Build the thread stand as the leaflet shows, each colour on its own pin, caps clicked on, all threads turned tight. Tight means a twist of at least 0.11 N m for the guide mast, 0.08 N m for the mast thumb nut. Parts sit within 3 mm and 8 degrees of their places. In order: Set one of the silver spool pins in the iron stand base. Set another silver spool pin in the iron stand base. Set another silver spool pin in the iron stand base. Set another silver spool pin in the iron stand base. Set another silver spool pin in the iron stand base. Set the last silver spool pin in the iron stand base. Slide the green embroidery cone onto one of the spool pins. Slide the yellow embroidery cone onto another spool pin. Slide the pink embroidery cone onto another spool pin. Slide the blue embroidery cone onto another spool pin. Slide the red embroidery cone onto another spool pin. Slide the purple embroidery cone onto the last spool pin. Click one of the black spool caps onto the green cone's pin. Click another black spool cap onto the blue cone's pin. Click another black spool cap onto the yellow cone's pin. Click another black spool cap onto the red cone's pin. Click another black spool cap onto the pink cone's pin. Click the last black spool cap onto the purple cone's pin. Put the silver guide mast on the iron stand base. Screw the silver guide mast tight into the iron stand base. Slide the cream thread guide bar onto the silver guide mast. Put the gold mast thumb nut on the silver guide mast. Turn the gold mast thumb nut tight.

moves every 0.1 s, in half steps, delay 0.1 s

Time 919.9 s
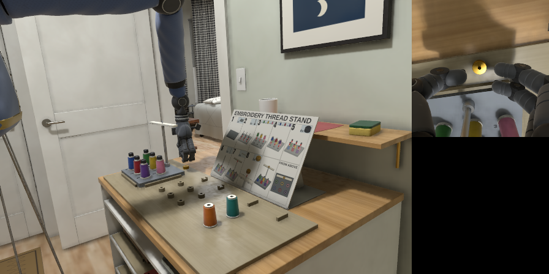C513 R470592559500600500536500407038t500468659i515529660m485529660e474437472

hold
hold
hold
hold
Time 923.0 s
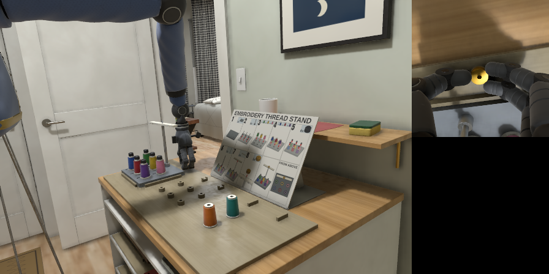C513 R469599559500600500536500407018t500475658i515516660m485516659e474444474

R498442501500488500500t500505499i500494498m500495499
R498416501498476501500
R498396501498464501500m500495498
R494388502498456501500t500506498i500494497m500494497e502434478
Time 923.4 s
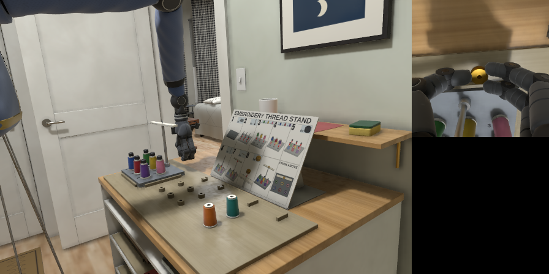C513 R469586559501600500547500412017t500476659i515516661m485515660e474435472

R494388500500452500500t500507497i500493496e502436473
R494388500499450503500
R492386501499446503500
R489388500498446501500
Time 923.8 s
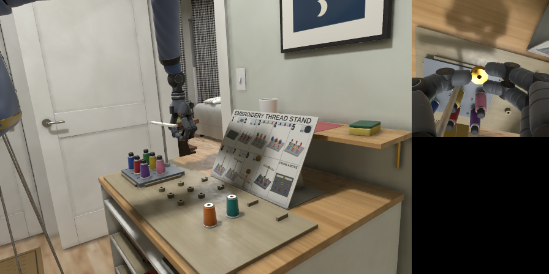C513 R468563558500600500575500433017t500476658i515516661m485515660e474418468

R488386498498446501500
R483388496498446501500
R473394491499448503500
R457408485499450503500
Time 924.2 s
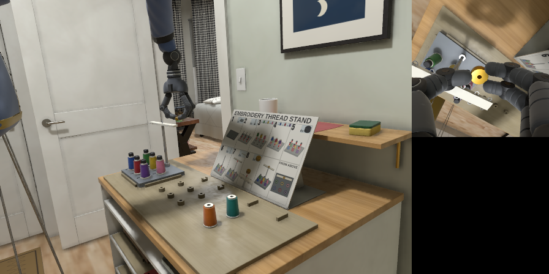C513 R466540557501600500594499467017t500476658i515516661m485515660e469398464

R438440479498452501500e474438489
R420486471498458501500e482466498
R426522475498466501500
R456540485499478503500
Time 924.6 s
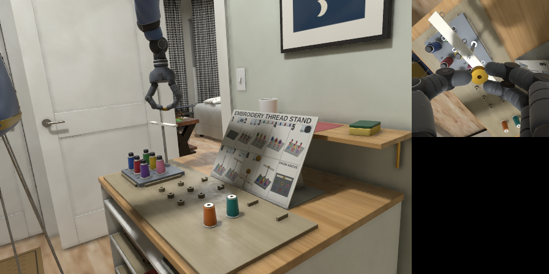C513 R452532552501600500600499499017t500476658i515516661m485515660e464384461

R481536497501490502500
R495520498t500504499i500494497m500495497
R496502500500500500500
R496496500
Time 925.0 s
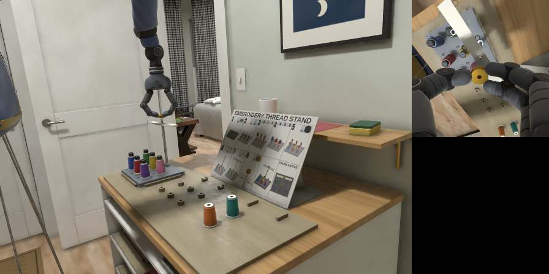C513 R449538551500600500600500506017t500476658i515516661m485515660e465387463

hold
hold
hold
R498500505499500498500
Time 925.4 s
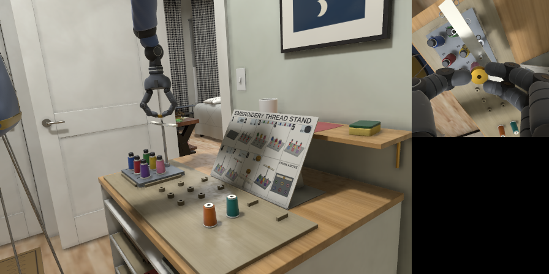C513 R449538551500600500600500506017t500475659i515516661m485515660e465387463

R497502510
R496504512499500496500
R496504512499500496500
R496502512498500494500
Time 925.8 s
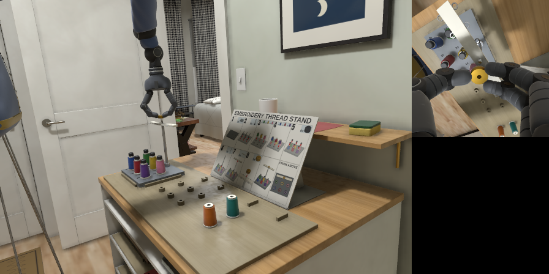C513 R449539553502600499600498506017t500475659i515516661m485515660e464388465

R498502512
R496502512499500496500
R498504512499500496500
R496504512499500496500
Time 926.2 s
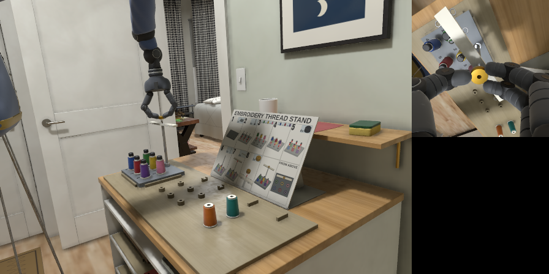C513 R449540555504600498600496507017t500475659i515516661m485515660e462388469

R497504508
R495506504499500498500
R498508501
R498510501
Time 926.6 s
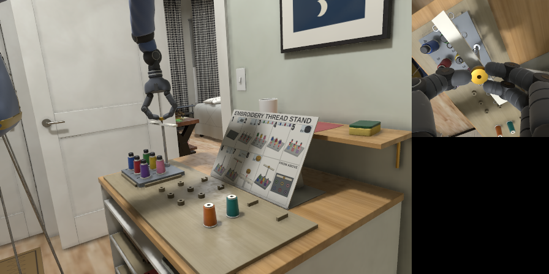C513 R449542556506600497600494507017t500475659i515516661m485515660e461389472

R498510501
R496510501
R496508501
R496498501
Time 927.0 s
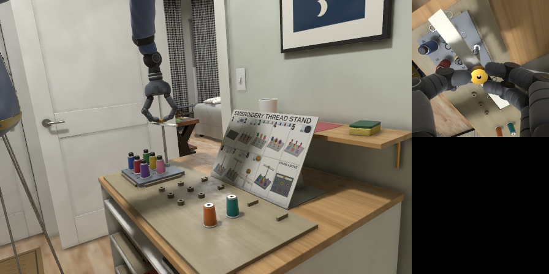C513 R449544556506600497600494506017t500475659i515515660m485515660e461391473

Rt500506498m500494497
hold
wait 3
R498498501502500506500t500505499i500495497m500495497
R496500500504506511500
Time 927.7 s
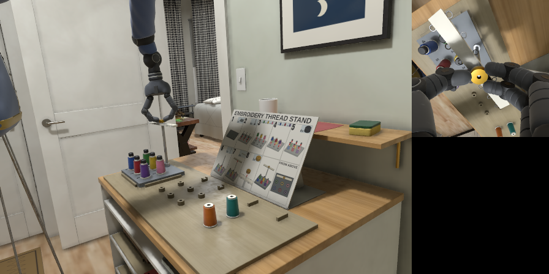C513 R449544556506600498600494507017t500475659i515515660m485515660e462391473

R496500500506542509500
R496500500503580503500m500494497
R496500501500602500500t500506498i500494497
R494500502500602500500t500507497m500493496
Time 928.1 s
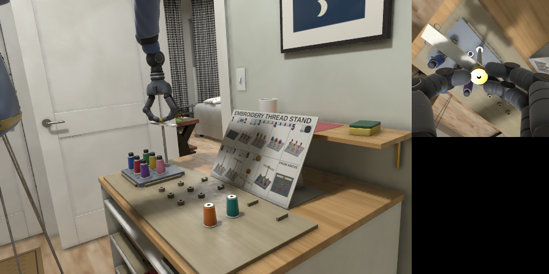C513 R449544556500600500595500470018t500475659i515516660m485515660e467396467

R494500502500580500500i500493497e517532489
R496500501500554500500
R497500503499538498500
R497500503499534498500
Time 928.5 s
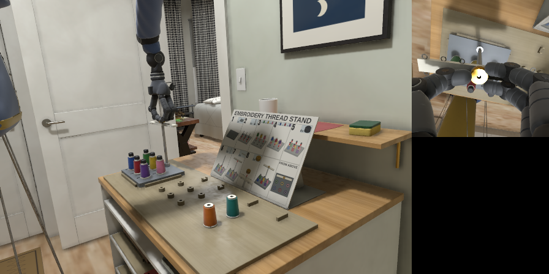C513 R449544556500600500568500426018t500475659i515516660m485516659e470402464

R497500503500536500500
R497500503500538500500
R497500503500558500500
R497500503500582500500
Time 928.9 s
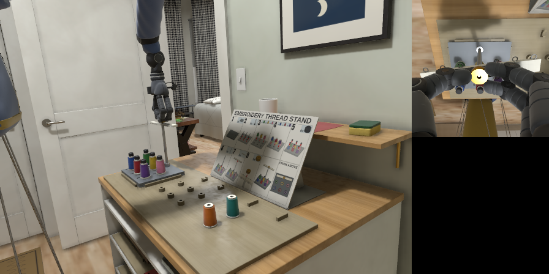C513 R449544556500600500546500411018t500475659i515516660m485516660e472405463

R497500503500578500500
R499500503499556498500
R499500503499540498500e503512501
R499500503500536500500
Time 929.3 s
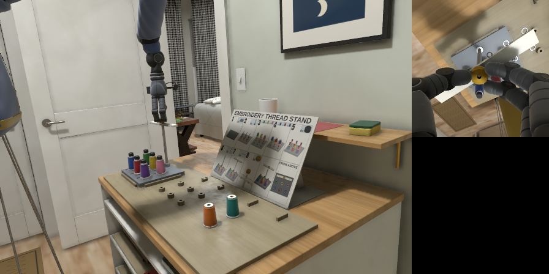C513 R449544556500600500499500400018t500476659i515516660m485516659e474411461

R499500503500534500500
R499500503500534500500
R499500503500534500500
R499500503499536498500
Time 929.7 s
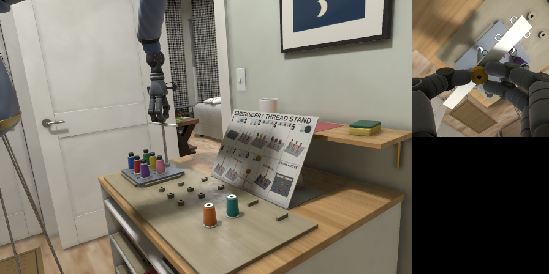C513 R449544556500600500475500403018t500476659i515516661m485516660e475413461

R499500503499534498500
R499500503500534500500
R499498503500534500500
R501498502499536498500
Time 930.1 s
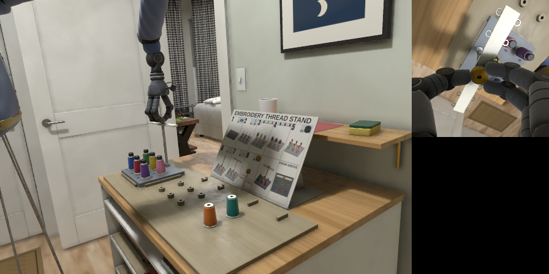C513 R448544556500600500452500412018t500476659i515516661m485516660e476415460

R501500502499548498500e504514499
R499498503499572498500
R501498502499592498500
R501500502501602497500
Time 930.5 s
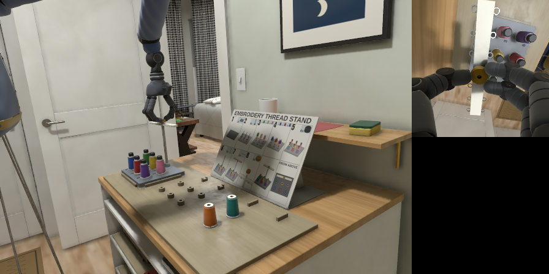C513 R448544556500600499421500439018t500476659i515516661m485516660e477418460

R501498502501604497500e510536492
R501498502499602498500
R500498500500602500500
R500498500499602498500e508534493
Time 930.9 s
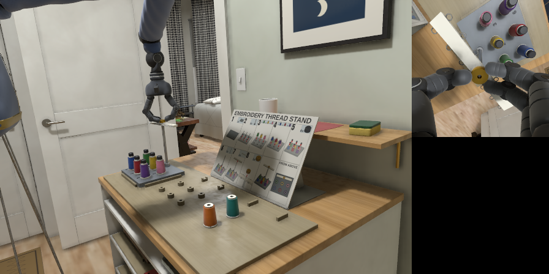C513 R448544556500600500400500508018t500476659i515516661m485516660e479426458

R500498500499602498500
R500498500499602498500e504528499
R499498498499602498500
R499498498499600498500e498494501
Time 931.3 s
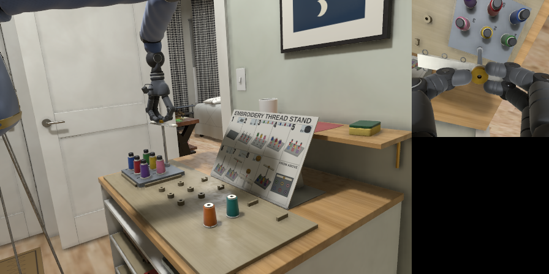C513 R449544556500600500431500572018t500476659i515516661m485516660e480432457

R499498498499596498500e497486503
R499498498499596498500e500500500
R499498498500598500500
R499498496500600500500e498498501
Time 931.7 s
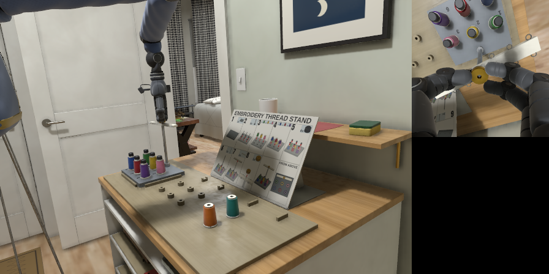C513 R449544556500600500494500600018t500476659i515516661m485516660e480432457

R499498496497598499500e496482506
R497498497497596499500
R497498497499596498500
R497498497499590498500e506526493
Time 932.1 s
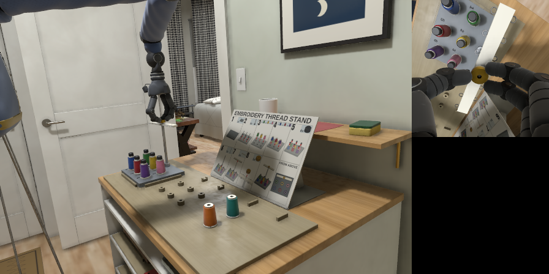C513 R449544556500600500559500580018t500476659i515516661m485516660e480432457

R497498497500558500500
hold
hold
Ri500492496m500493497
